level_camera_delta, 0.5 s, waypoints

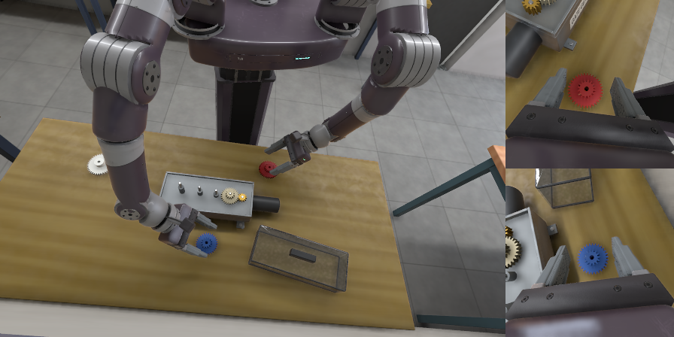R -43 675 156, 67 72 -17, -24 -1 -97, 68. L 150 677 421, -71 70 -13, -19 -1 98, 72. Base. Camera 737, 11 86 49, 99 -12 0

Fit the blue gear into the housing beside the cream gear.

R503522500502500500480 B500500500
